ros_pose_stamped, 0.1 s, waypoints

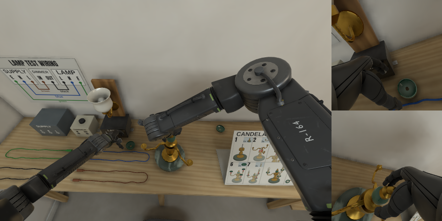R 465 6 1043, 1 2 -100, 81 -58 -1, 48, tips 11 6 104, 21 65 105, 5 69 105, -8 34 53, -18 33 48. L 512 267 882, 8 -30 -95, -96 -27 1, 70, tips 12 2 105, 20 -80 105, 5 -80 106, -8 -34 55, -18 -32 50. Base. Head 3 49. Camera 130 6 1586, 66 3 -75, 5 -100 0
right_pose: {position: {x: 0.4651, y: 0.0058, z: 1.0434}, orientation: {x: -0.889, y: -0.458, z: -0.009, w: 0.009}}
right_gripper: {position: 0.0484}
right_thumb: {thumb_x: 0.0105, thumb_y: 0.0057, thumb_z: 0.1040}
right_index: {index_x: 0.0207, index_y: 0.0648, index_z: 0.1053}
right_middle: {middle_x: 0.0050, middle_y: 0.0685, middle_z: 0.1048}
right_ring: {ring_x: -0.0083, ring_y: 0.0341, ring_z: 0.0532}
right_little: {little_x: -0.0184, little_y: 0.0329, little_z: 0.0478}
left_pose: {position: {x: 0.5121, y: 0.2675, z: 0.8821}, orientation: {x: 0.788, y: -0.595, z: 0.124, w: 0.097}}
left_gripper: {position: 0.0695}
left_thumb: {thumb_x: 0.0123, thumb_y: 0.0019, thumb_z: 0.1047}
left_index: {index_x: 0.0202, index_y: -0.0801, index_z: 0.1054}
left_middle: {middle_x: 0.0051, middle_y: -0.0803, middle_z: 0.1057}
left_ring: {ring_x: -0.0084, ring_y: -0.0339, ring_z: 0.0552}
left_little: {little_x: -0.0182, little_y: -0.0324, little_z: 0.0501}
base: {forward: 0.0000, left: 0.0000, turn_left: 0.000}
head: {pan: 0.051, tilt: 0.850}

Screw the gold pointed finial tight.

right_pose: {position: {x: 0.4674, y: 0.0060, z: 1.0425}, orientation: {x: -0.889, y: -0.458, z: -0.004, w: 0.010}}
right_gripper: {position: 0.0408}
right_thumb: {thumb_x: 0.0124, thumb_y: 0.0122, thumb_z: 0.1046}
right_index: {index_x: 0.0208, index_y: 0.0654, index_z: 0.1052}
right_middle: {middle_x: 0.0054, middle_y: 0.0665, middle_z: 0.1049}
right_ring: {ring_x: -0.0083, ring_y: 0.0340, ring_z: 0.0557}
right_little: {little_x: -0.0175, little_y: 0.0329, little_z: 0.0495}
left_pose: {position: {x: 0.5130, y: 0.2679, z: 0.8813}, orientation: {x: 0.788, y: -0.595, z: 0.123, w: 0.097}}
left_gripper: {position: 0.0693}
left_thumb: {thumb_x: 0.0124, thumb_y: 0.0019, thumb_z: 0.1047}
left_index: {index_x: 0.0202, index_y: -0.0802, index_z: 0.1054}
left_middle: {middle_x: 0.0051, middle_y: -0.0804, middle_z: 0.1057}
left_ring: {ring_x: -0.0084, ring_y: -0.0339, ring_z: 0.0545}
left_little: {little_x: -0.0179, little_y: -0.0325, little_z: 0.0494}
base: {forward: 0.0003, left: 0.0000, turn_left: 0.000}
head: {pan: 0.036, tilt: 0.846}
